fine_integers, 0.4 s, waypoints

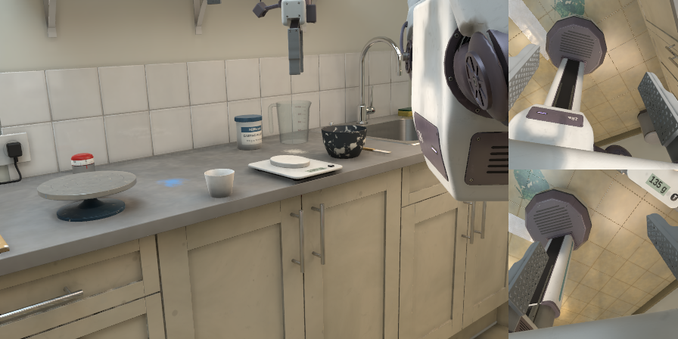R 335 -391 1194, 0 0 -100, 0 -100 0, 104. L 444 -47 1321, 0 0 -100, 0 -100 0, 104. Camera 261 707 1230, 16 -96 -23, -99 -15 -5
33532,-39120,119398,-31393,8,36,10399,44435,-4676,132114,-31392,3,45,10400

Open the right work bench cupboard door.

33681,-40108,114398,-31406,3,13,10099,44384,-4676,132139,-31405,0,17,10400
